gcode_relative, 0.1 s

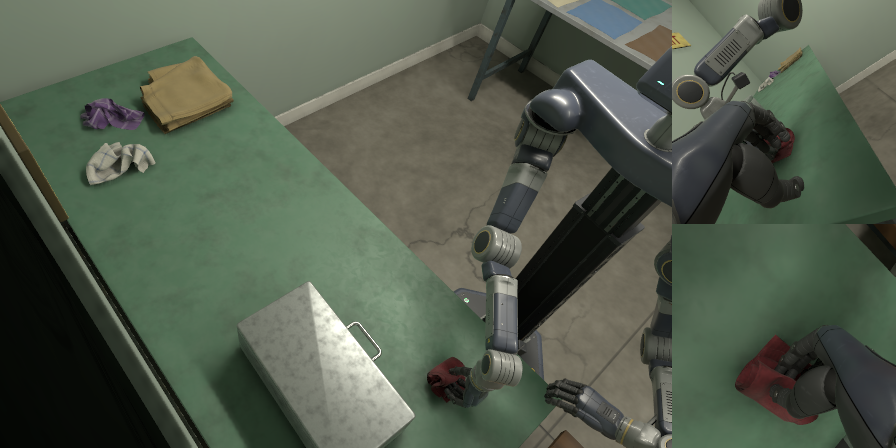R 476 89 841, 4 -69 -72, -5 72 -69, 9, tips 16 36 124, 21 60 125, 4 61 124, -13 56 122, -28 58 109. L 331 276 923, 10 -46 -88, -18 86 -47, 45, tips 15 -17 124, 21 -77 125, 4 -77 125, -13 -77 121, -28 -79 109. Base. Camera 1059 201 2041, -39 -45 -80, -83 55 10

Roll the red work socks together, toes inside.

T1 G91 G1 X0.0 Y1.0 Z-0.8 A-0.5 B-0.2 C-0.3 S0.0
T2 G91 G1 X-0.1 Y0.4 Z-0.1 A0.0 B0.0 C0.0 S45.2
